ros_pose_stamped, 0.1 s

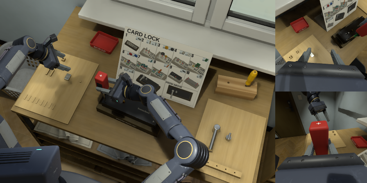R 521 86 234, 7 95 -30, 100 -7 1, 42. L 568 289 230, 40 -40 -82, -71 -71 0, 68. Base. Camera -81 -298 1413, 46 17 -87, 36 -93 1
right_pose: {position: {x: 0.5209, y: 0.0859, z: 0.2337}, orientation: {x: -0.589, y: -0.552, z: -0.433, w: 0.400}}
right_gripper: {position: 0.0418}
left_pose: {position: {x: 0.5684, y: 0.2894, z: 0.2297}, orientation: {x: 0.882, y: -0.366, z: 0.274, w: 0.113}}
left_gripper: {position: 0.0683}
base: {forward: 0.0000, left: 0.0000, turn_left: 0.000}

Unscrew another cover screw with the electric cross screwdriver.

right_pose: {position: {x: 0.5215, y: 0.0862, z: 0.2260}, orientation: {x: -0.591, y: -0.553, z: -0.431, w: 0.399}}
right_gripper: {position: 0.0319}
left_pose: {position: {x: 0.5686, y: 0.2894, z: 0.2296}, orientation: {x: 0.882, y: -0.366, z: 0.274, w: 0.113}}
